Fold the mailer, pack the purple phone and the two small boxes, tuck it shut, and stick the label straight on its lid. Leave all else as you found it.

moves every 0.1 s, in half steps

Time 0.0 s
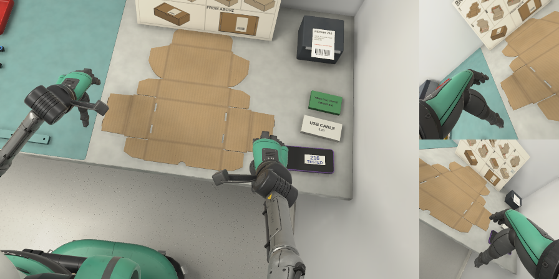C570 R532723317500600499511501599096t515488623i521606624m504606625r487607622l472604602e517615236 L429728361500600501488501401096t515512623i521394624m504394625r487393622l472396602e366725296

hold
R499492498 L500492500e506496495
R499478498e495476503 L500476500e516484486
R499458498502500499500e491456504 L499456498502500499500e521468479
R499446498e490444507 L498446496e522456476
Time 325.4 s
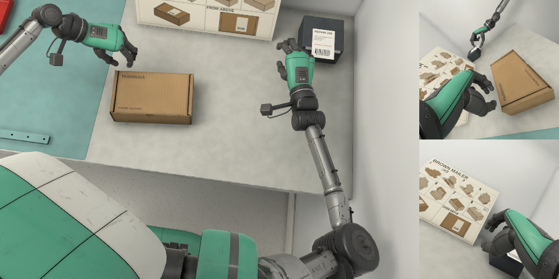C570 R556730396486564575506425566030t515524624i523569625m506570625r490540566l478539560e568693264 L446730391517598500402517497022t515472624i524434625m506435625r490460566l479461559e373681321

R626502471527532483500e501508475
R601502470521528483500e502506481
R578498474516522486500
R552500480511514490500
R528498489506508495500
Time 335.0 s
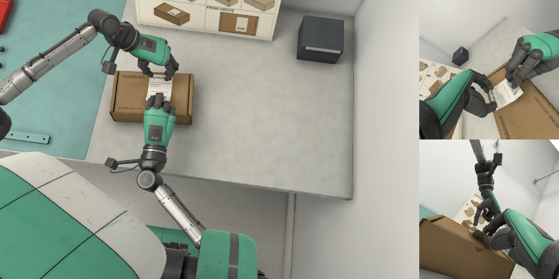C570 R469736365507550586509414550000t516541624i524551625m507552625r490543556l478542551e522723248 L471733384500600500400500504028t514475624i524432625m506432625r490460566l479461559e389679327

R503498501 L502524504
R503500501500498500500 L504526503
L503518501
L500514500
L500512500
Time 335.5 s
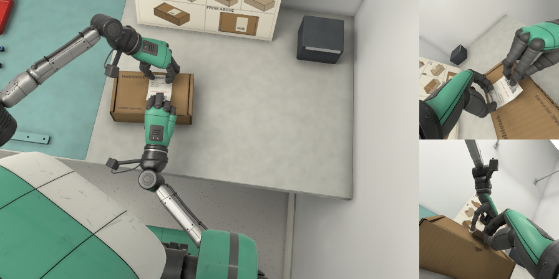C570 R470736365506550586508414550000t516541624i524551625m507552625r490543556l478542551e523723248 L471738384500600500400500504028t514475624i524432625m506432625r490460566l479461559e392681327

L500510500
L497508499
L497496499
R501500502 L498486496t501499501
R500502504 L500482482
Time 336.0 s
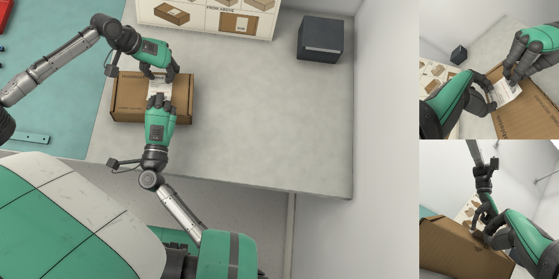C570 R470736365506550586508414550000t516541624i524551625m507552625r490543556l478542551e523723248 L471736384500600500400500504028t515475624i524432625m506432625r490460566l479461559e391681327

L499486465
L499504470
L498516487t500501500
L499522498
L500520500
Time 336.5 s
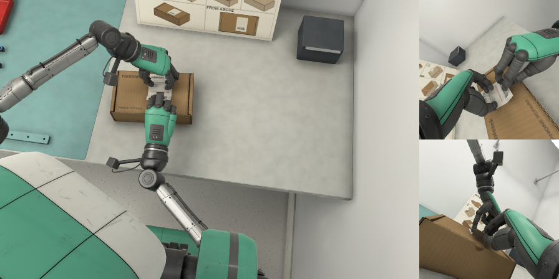C570 R470736366506550586508414550000t516540624i524550625m507552625r490543556l478542551e522723249 L471738379500600500400500504028t516475625i524432625m506432625r490460566l479461559e387682325

L500514500
L499514498
Lt499499499
hold
hold
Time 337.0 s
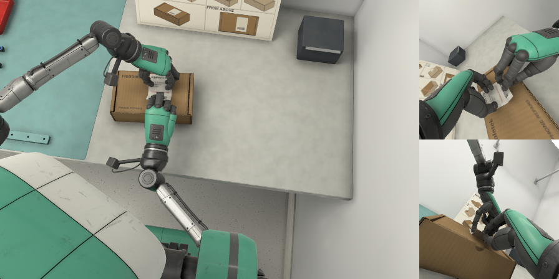C570 R470736366506550586508414550000t516540624i524550625m507552625r490543556l478542551e522723249 L471738379500600500400500504029t516476624i524432625m506432625r490460566l479461559e388683325

Rt501508497i498495498m499496498 Lt499499500
Rt500501500i500499500m500499500 Lt500494500i500502500m500502500l500500499
Rt500499500i500501500m500501500 Lt500489498i499505499m500505499r500500497l501500497
Rt500498500i500502500m500502500 Lt501485496i499506498m500506498
Ri500503500m500503500 Lt500488497i499504499m500503499r500500497l501499497
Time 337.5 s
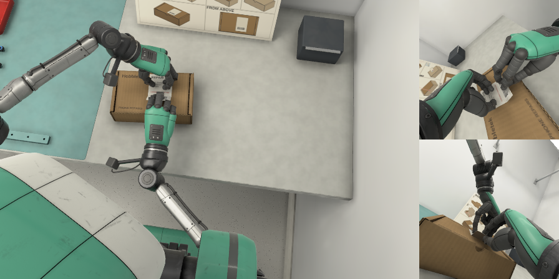C570 R469736366506550586508414550000t515537624i524552625m506553625r490543556l478542551e522723249 L471738379500600500400500504014t516466622i523437624m506438623r490460563l479461557e387683325

Rt501498500i500504500m500503500 Lt500496499i500500501m500499500r500500497l501499497
Rt500492500i500510500m500508500r500498503l500499503 Lt499504502i501497502m500496502
Rt500491500r500497504 Lt499511503i501491502m500492503r500499504l500501504
Rt500492499r500498506l501498506 Lt499511503i501490502m500492503r500499504
Rt500495499 Lt499512503i501490502m500492503l500499503
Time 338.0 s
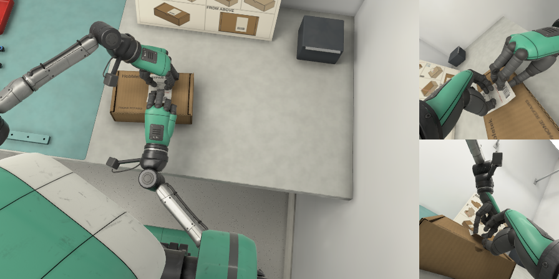C570 R470736366506550586508413550017t515530624i524562625m506561625r490540561l478540555e522723249 L471738379501600500400501504019t516468623i523434625m506435624r490459564l479461558e387683325

R501500502r500499503l500500503 Lt499511502i501493501m500493502r500500502l500500501
R501498502r500500502l500500502 Lt499511502i501495501m500493502l500500501
R499496503t499496501r500500502 Lt499511501r500501501
R500494504r500500502 Li501499500
R501494506t499498501r500500502l501500501 Lt499509501m501496502
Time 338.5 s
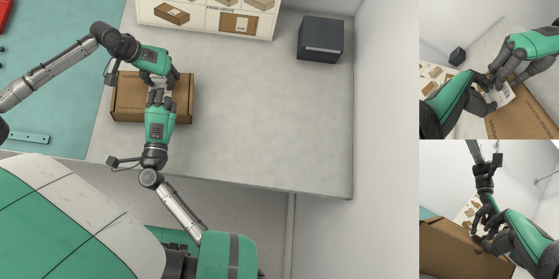C570 R470735366505550586508414550020t515527624i524562625m506562625r490540565l478539559e522723249 L471738379501600501400501504030t515475624i524428626m506431625r490460566l479461560e387683325

R501492506t500500501 Li500501500
Rt500501501 Li499502500
Li499503500
R502500499t500502500
R501500493 Lt499505501i500502500m500497502
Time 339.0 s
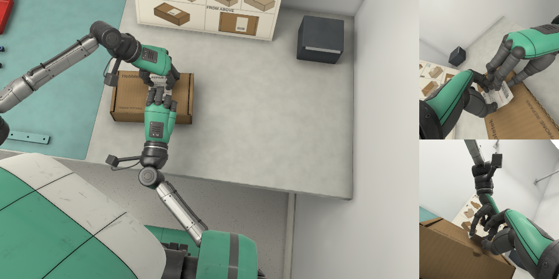C570 R470734366506550586508414550020t515527625i524562625m506562625r490540566l479539559e522723249 L471738379501600501400501504031t515477624i524431626m506431625r490460566l479461560e387683325

R500500487t499502500
R499498483t499503499 Lt499504501
R498496481t499505499 Lt499503501
R497496479 Lt498502501
R499498479t499506498 Lt497501500
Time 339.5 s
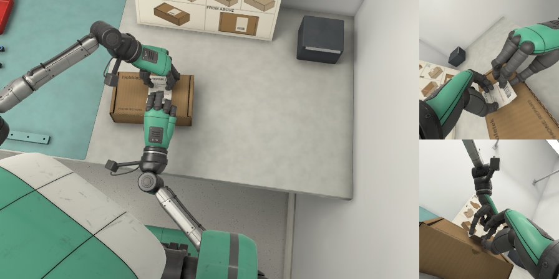C570 R469734362506550586508413549017t515529625i524562625m506562625r490540566l479539559e523723246 L471738379501600500400501504031t517477625i524432626m506431626r490460566l479461560e387683325

R499500479t500503499 Lt496501500
R499500483t500501500e511498490 Lt496500500m500498501
R498500481
R499500479 Lt496499499m500499501
R500498476 Lt495499499
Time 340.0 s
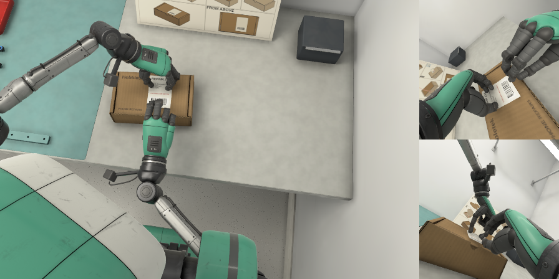C570 R469734357506550586508414550016t515531624i524562625m506562625r490540566l479539559e525723243 L471738379501600501400501504031t516477625i524432626m506430626r490460566l479461560e387683325

R500498476
R500498476
R500500482 Lt498498500m500500501
R500500491
hold
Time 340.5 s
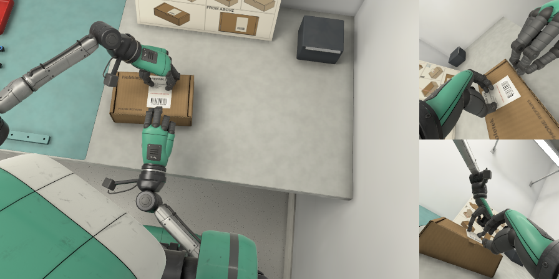C570 R469733352506550586508414550016t515531624i524562625m506562625r490540566l479539559e526722239 L471738379501600501400501504030t514476625i524432626m506430626r490460566l479461560e387683325

R499500503 Lt499498499
Lm500501500
Lt500497499
hold
R500502504
hold
Lt501498500
Li500500499m500502500
Lt502498500
Lm500502501
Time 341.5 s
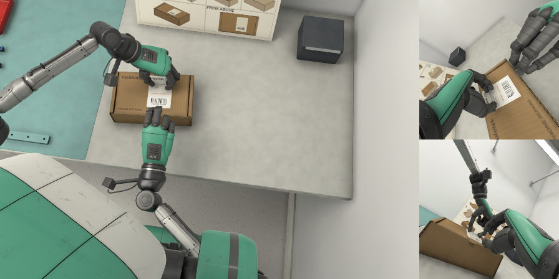C570 R469733352506550586508414550016t515531624i524562625m506562625r490540566l479539559e526722239 L471738379501600501400501504028t514475624i524432625m507431625r490460566l479461560e387683325

R503500501t500497500i500503500m500503500 L498510501t502498501
R521490499t500491500i500508500m500509500 L498498501m499502501
R543482497t500486500i500513500m500514500 L496488497498502501500
R557476495t500484500i500516500m500516500 L496486478t501500500i500500501e478492500
R559474494t500488500i500512500m500512500 L499492456t500501500m500500499
